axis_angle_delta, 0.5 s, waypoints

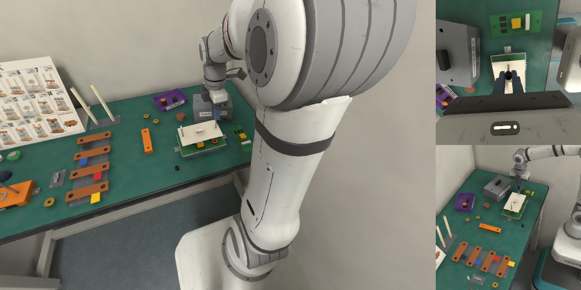R 466 -36 134, 0 -1 -100, -100 0 0, 14. Camera -4 124 555, 60 -22 -77, -34 -94 0

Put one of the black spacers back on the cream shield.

position: 0.0 0.0 -3.0; rotation: 0.04 -0.18 0.98 1.3; gripper: 0.0
